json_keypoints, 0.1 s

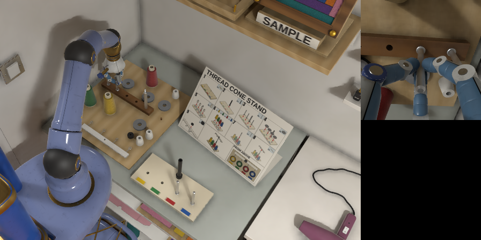R 561 243 90, 0 1 -100, 44 90 1, 4, tips 0 -11 146, 9 5 146, -8 4 146. Base. Camera -275 -647 1439, 50 32 -80, 59 -81 4
{"arm": {"points": [560.9, 241.9, 210.2, 556.2, 231.8, 90.1, 566.6, 253.4, 90.3], "thumb": [0.0, -10.5, 145.7], "index": [8.7, 5.2, 145.9], "middle": [-8.2, 4.2, 145.9]}, "base": [0.0, 0.0, 0.000]}

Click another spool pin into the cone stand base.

{"arm": {"points": [560.1, 240.4, 225.5, 556.2, 232.1, 105.4, 564.9, 250.1, 105.6], "thumb": [0.0, 2.6, 138.2], "index": [-8.4, -4.9, 134.1], "middle": [9.7, -5.3, 133.8]}}
